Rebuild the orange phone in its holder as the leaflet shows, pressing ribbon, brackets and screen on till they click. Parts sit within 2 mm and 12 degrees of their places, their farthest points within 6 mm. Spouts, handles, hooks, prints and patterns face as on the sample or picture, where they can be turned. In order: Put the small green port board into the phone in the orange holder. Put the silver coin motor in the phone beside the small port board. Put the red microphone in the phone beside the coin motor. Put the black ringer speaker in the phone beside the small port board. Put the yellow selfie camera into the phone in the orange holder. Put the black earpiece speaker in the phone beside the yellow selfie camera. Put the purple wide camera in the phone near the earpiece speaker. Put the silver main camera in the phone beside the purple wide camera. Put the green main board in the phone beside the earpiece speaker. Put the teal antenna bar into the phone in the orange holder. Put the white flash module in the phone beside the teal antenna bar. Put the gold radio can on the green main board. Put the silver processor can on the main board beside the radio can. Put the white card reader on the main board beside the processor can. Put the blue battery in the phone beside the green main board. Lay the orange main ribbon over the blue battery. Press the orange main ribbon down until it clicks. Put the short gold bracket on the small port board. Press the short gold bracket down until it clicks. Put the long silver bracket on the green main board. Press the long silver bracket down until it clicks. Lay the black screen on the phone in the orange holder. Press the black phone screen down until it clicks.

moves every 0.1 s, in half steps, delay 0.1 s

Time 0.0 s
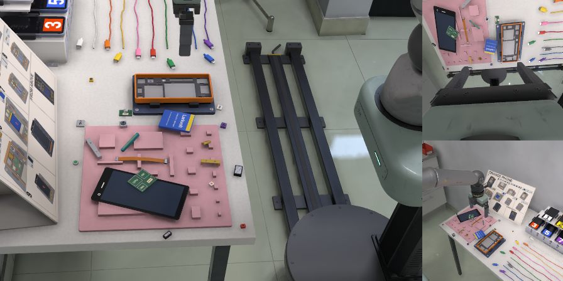C546 R500673482500600500490500599110e586588485

hold
R496500495
R493500483
R485500469
R479500456
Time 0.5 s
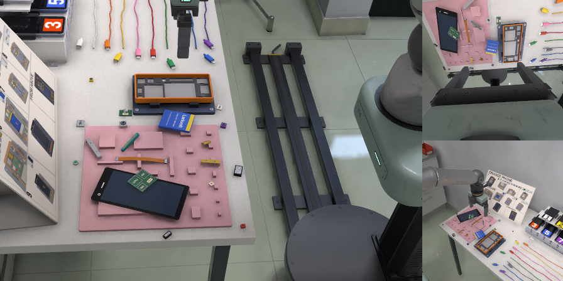C546 R498673480500600500490500599110e585588485

R472502441
R468500428
R465500423
R463500423
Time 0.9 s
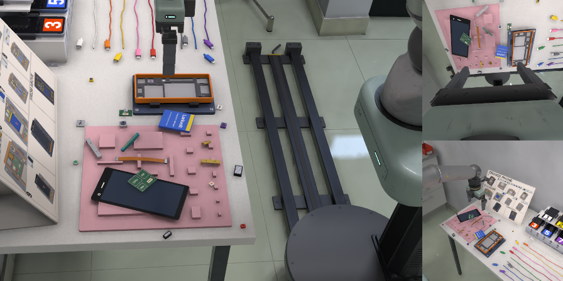C546 R492673466500600500490500599110e579592481

R466500429
R471502438
R478500452
R485500469
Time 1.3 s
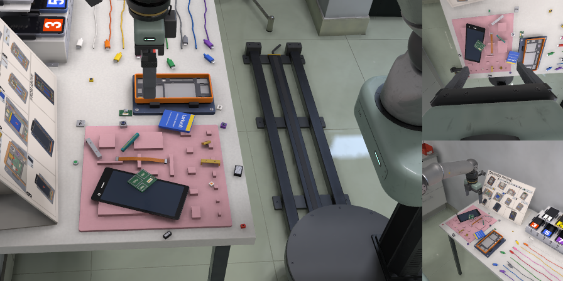C546 R485673451500600500490500600110e571598474

R492500481
hold
hold
hold
hold
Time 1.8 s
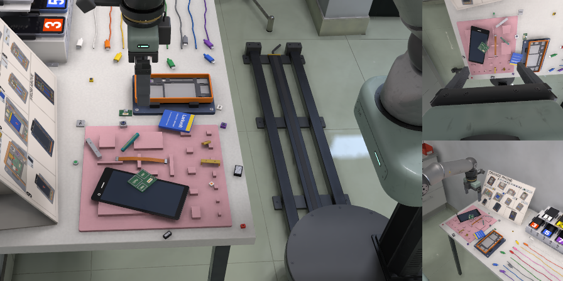C546 R483673448500600500490500599110e569600472

R500502500
R500510500e500510500
R500528500e500528500
R500542500e500540500
R500548500e500542500
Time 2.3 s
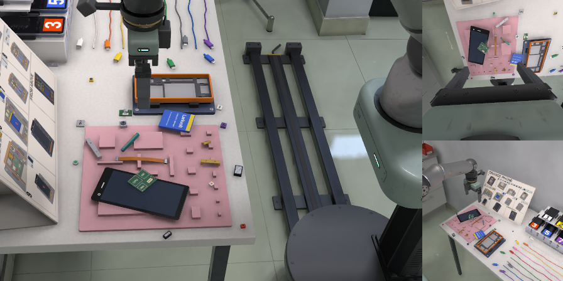C546 R483676448500600500490500599110e569602472

R500548500e500542500
R500544500e500542500
R500536500e500540500
R500522500e502536499
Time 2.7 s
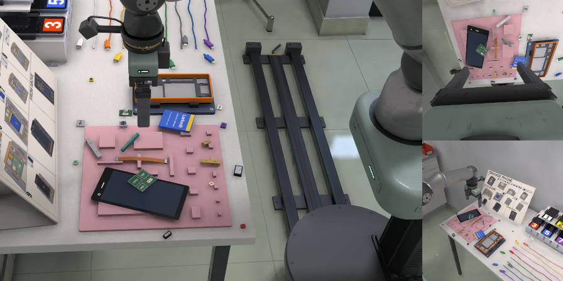C546 R483687447500600500490500599110e569612472

R500508500
hold
hold
hold
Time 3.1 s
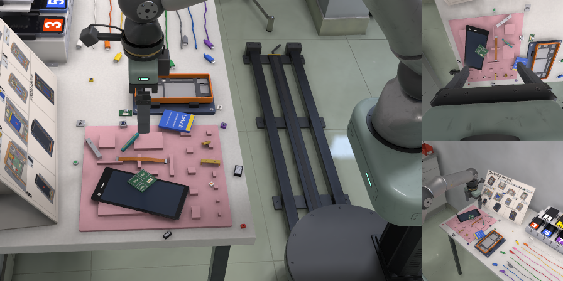C546 R483690448500600500490500599110e569617472

hold
R498492509
R493486519500500500460
R488486537500500500460
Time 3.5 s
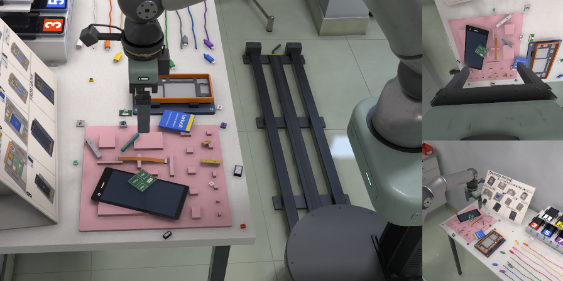C546 R483689448500600500490500599110e569616472

R481492556500500500460
R477496576500502500460
R474498587500502500476
R471500592
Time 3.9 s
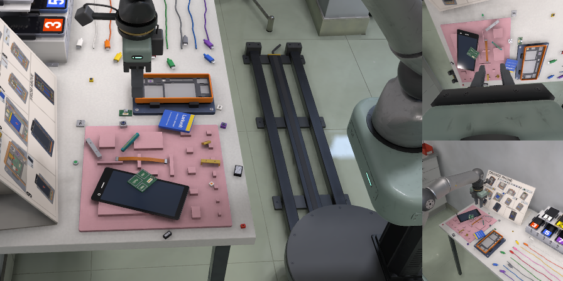C546 R479687460500600500491500600030e568617477

R470508590
R475534578500502500500
R481562562
R487582541
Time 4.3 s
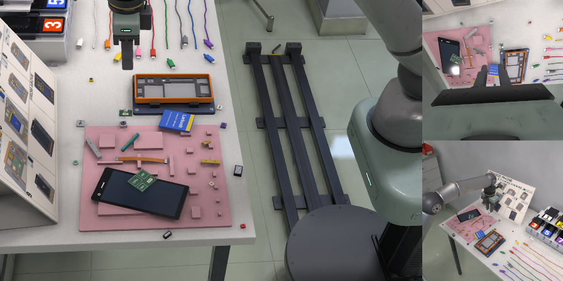C546 R473690479500600500491500600025e563620484

R491592526
R496590514500502500500
R497584509
R499570504
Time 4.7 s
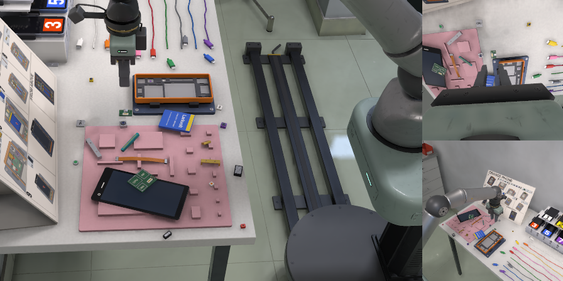C546 R471709486500600500492500600025e558625486

R501556502
R500538500
R500524500
R500512500
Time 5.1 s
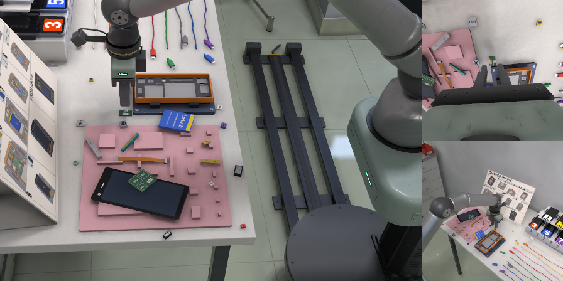C546 R471722487500600500493500600025e554629487

hold
hold
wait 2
R499508498
R499518498
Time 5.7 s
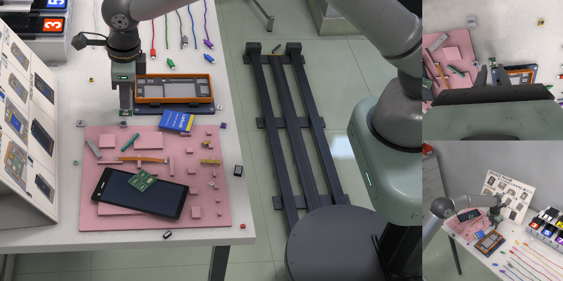C546 R471724487500600500493500600025e554629487

R500522500500502500500
R500520500
R500518500
R500518500
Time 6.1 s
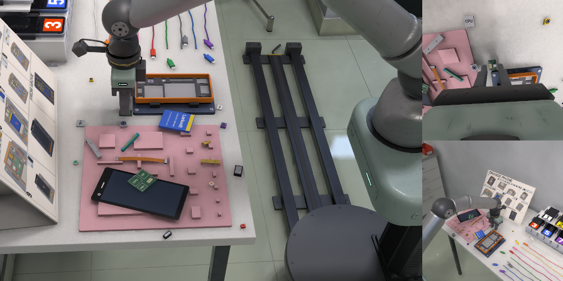C546 R471728487500600500493500600025e553631487

R500516500
R500512500
R500506500
R500504500
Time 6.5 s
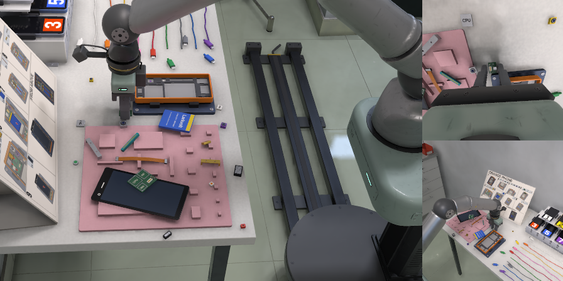C546 R471731487500600500493500600025e552632487

R500504500500500500491
hold
hold
hold
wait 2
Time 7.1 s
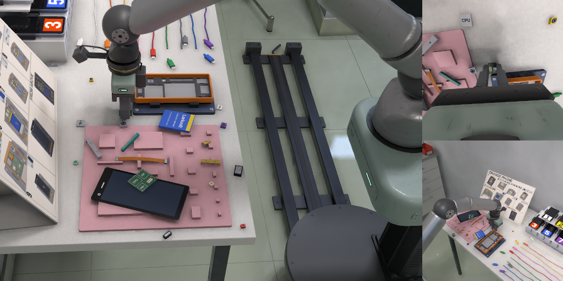C546 R471732487500600500493500600018e551632487

R500490500
R500476500
R500464500500506500500
R498462499500514500500
R489468499500524500500
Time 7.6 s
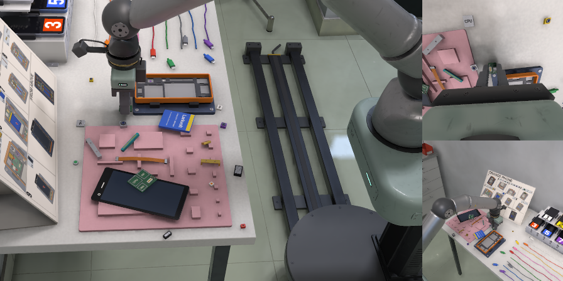C546 R471727487500600500495500600018e553631486

R482478501500530500500
R482500501500532500500
R484516501500534500500
R488526501500534500500
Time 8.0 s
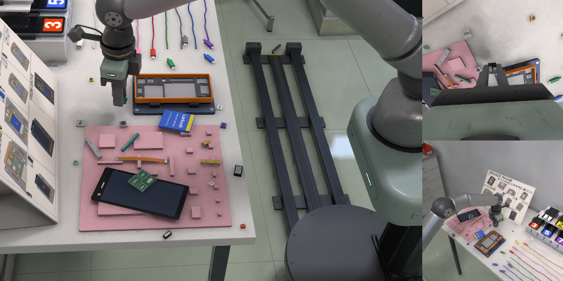C546 R468723487500600500516500599018e552632485

R494528502500532500500
R498524501500526500500
R498520499500520500500
R500516500
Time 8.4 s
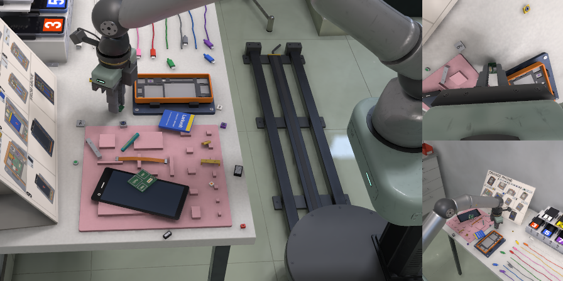C546 R466729487500600500539500592018e549635483

R500512500
R500510500500500500500
R500508500
hold
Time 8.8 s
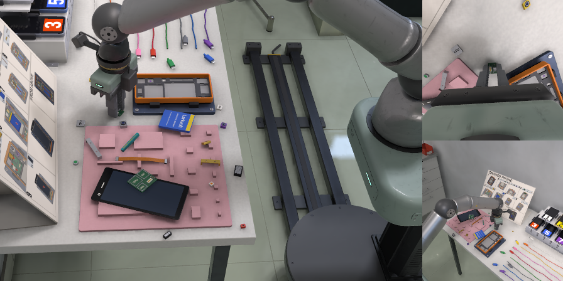C546 R466731487500600500544500590018e549637483

hold
R500500500500500500506
hold
hold
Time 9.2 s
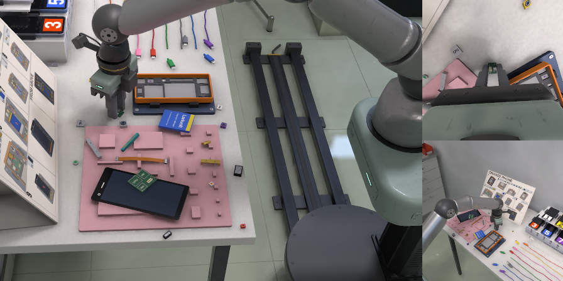C546 R466732487500600500544500590024e549637483

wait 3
R500492500500498500500
R500484500500494500500
R500484500500484500500
R500488500500476500511
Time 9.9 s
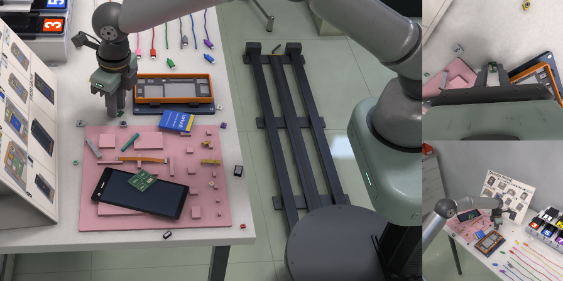C546 R466730487500600500542500591024e549636483

R501494502500474500500
R500502500500472500500
R499504498500454500500
R500502500500430500500
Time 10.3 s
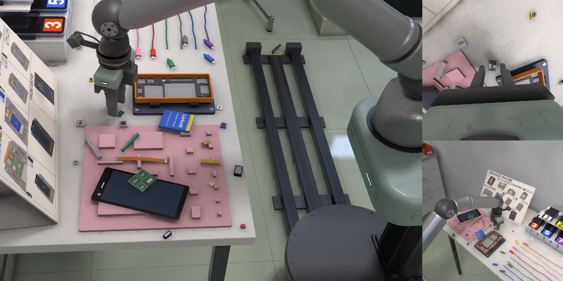C546 R466729487500600500523500597035e549635485

R501500502501412502500
R500500500501402502500
R500498500500398500500
R500500500499400498500
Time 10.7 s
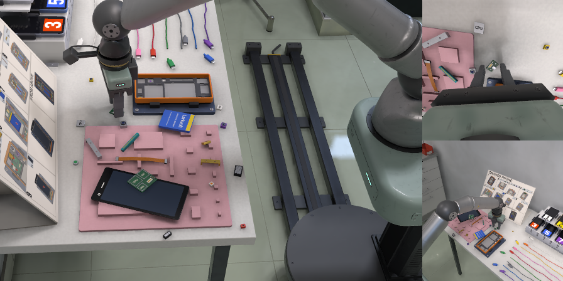C546 R466729487499600500460500592035e550635489

R500500500500414500500
R500500500500432500500
R500500500500462500500
hold
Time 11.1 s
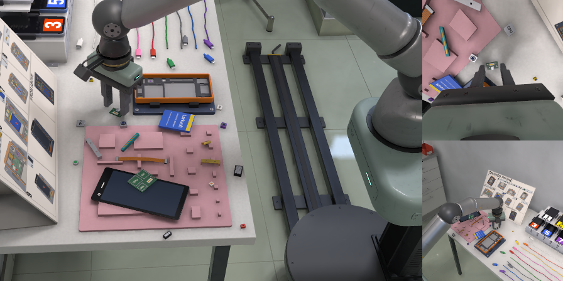C546 R466729487500600500412500548035e549636494

hold
hold
hold
R500506500
R499512498500498500500
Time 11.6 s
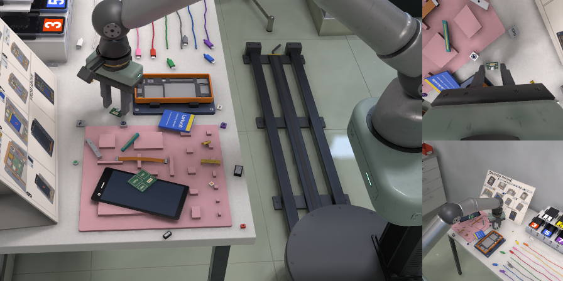C546 R466729487500600500410500544035e549636495

R501512498
R502510499
R501506502
R500506500
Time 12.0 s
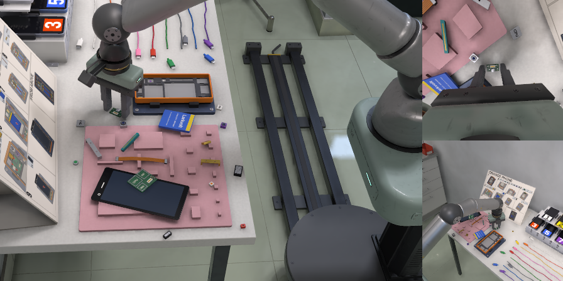C546 R466731487500600500410500543035e549637495

R500502500500500500492
R500502500
hold
R500502500500500500497
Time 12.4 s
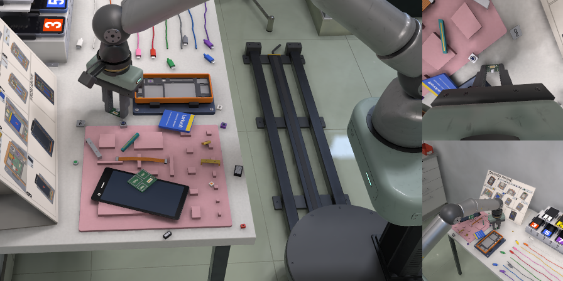C546 R466732487500600500410500543028e548637495

hold
hold
R500502500500500500496
R500502500500500500508
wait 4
R502488499500504500500
R504472501500508500500
R512456505500518500500
R524450510500528500500
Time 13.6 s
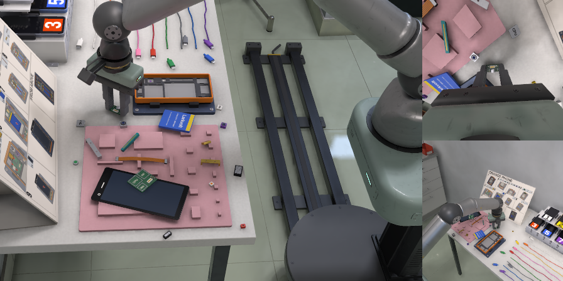C546 R466729487500600500411500546028e550635494

R542458517500534500500
R559474522500538500500
R564488525499538498500
R566496524499536498500
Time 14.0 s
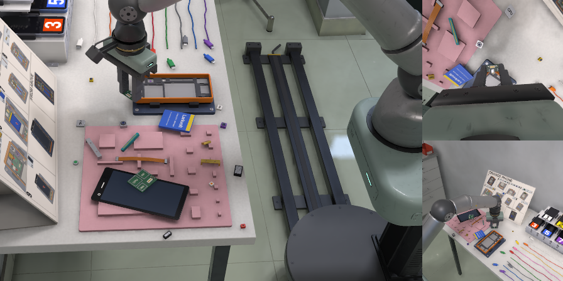C546 R475720490499600500425500567028e558625494

R566500524500536500500
R566498526500536500500
R566500526499538498500
R566502524501538498500
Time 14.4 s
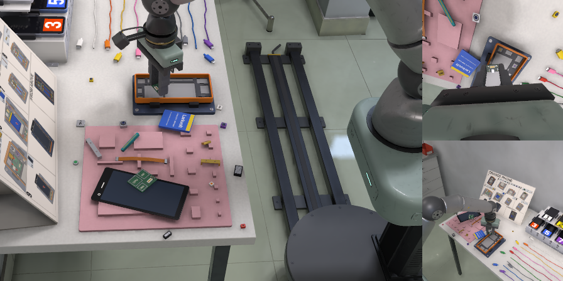C546 R490720496499600500447500585028e569616495

R566502524502536499500
R566504524500536500500
R561510524500534500500
R554514520499530498500
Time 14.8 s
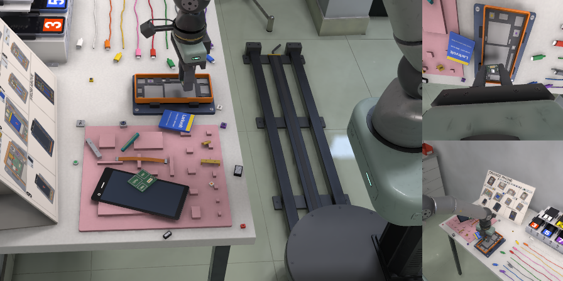C546 R505720502500600500474500597028e578609494

R539514513499520498500
R524510510500510500500
R512506505500504500500
hold
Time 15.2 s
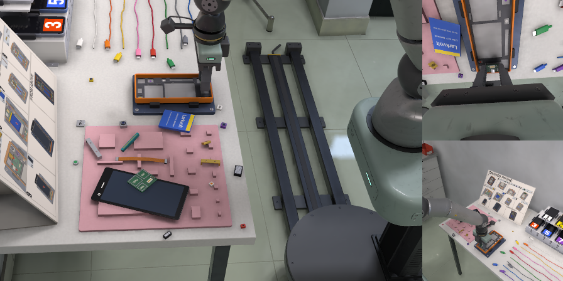C546 R514723505500600500490500599028e582607494

hold
hold
hold
R500508500
R498514499
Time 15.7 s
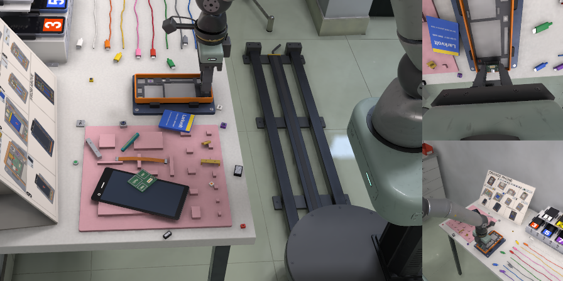C546 R514724505500600500490500600028e583606494

R498514499
R500510500
R502506499
R500504500
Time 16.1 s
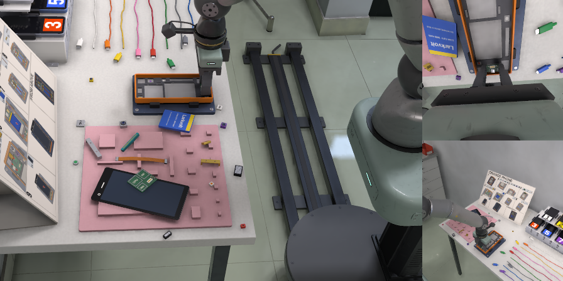C546 R514726505500600500490500600028e581607494

hold
hold
R500502500502500499510
R500502500502500499506
R500502500500500500500
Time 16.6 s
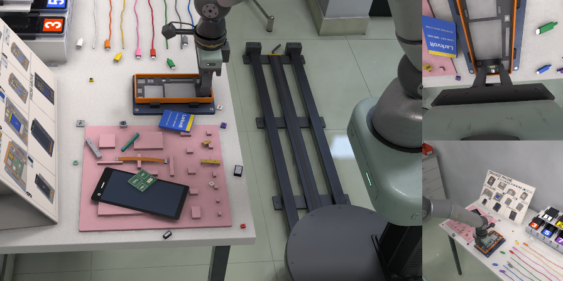C546 R514727505500600500490500600034e580608494

hold
hold
hold
R500490500
